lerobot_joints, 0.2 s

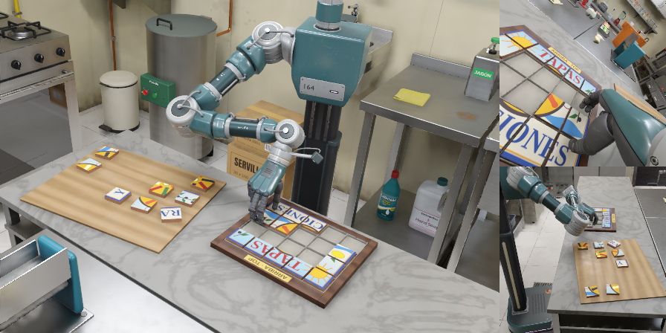R joints 52 32 -82 126 19 -105 98, 427 -29 37, 1 0 -100, 96 -29 0, 63, tips 15 7 125, 24 85 126, 6 85 125, -10 40 63, -22 39 56. Torso joints 764. Base. Camera 1572 273 897, -82 -26 -52, -34 94 6
{"j1.pos": 52.0, "j2.pos": 32.4, "j3.pos": -82.1, "j4.pos": 125.8, "j5.pos": 19.0, "j6.pos": -105.1, "j7.pos": 98.4, "grip.pos": 66, "thumb_x.pos": 15.2, "thumb_y.pos": 6.9, "thumb_z.pos": 124.7, "index_x.pos": 23.7, "index_y.pos": 85.0, "index_z.pos": 125.5, "middle_x.pos": 6.1, "middle_y.pos": 85.0, "middle_z.pos": 125.2, "ring_x.pos": -9.9, "ring_y.pos": 40.5, "ring_z.pos": 62.5, "little_x.pos": -21.6, "little_y.pos": 39.3, "little_z.pos": 56.4, "t1.pos": 763.7, "forward.pos": 0.0, "left.pos": 0.0, "turn_left.pos": 0.0}

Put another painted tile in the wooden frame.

{"j1.pos": 53.1, "j2.pos": 32.9, "j3.pos": -80.8, "j4.pos": 127.4, "j5.pos": 20.6, "j6.pos": -106.7, "j7.pos": 97.4, "grip.pos": 64, "thumb_x.pos": 15.1, "thumb_y.pos": 8.6, "thumb_z.pos": 124.7, "index_x.pos": 23.7, "index_y.pos": 84.5, "index_z.pos": 125.6, "middle_x.pos": 6.0, "middle_y.pos": 84.4, "middle_z.pos": 125.3, "ring_x.pos": -9.9, "ring_y.pos": 40.4, "ring_z.pos": 64.0, "little_x.pos": -20.9, "little_y.pos": 39.1, "little_z.pos": 58.8, "t1.pos": 763.7, "forward.pos": 0.0, "left.pos": 0.0, "turn_left.pos": 0.0}
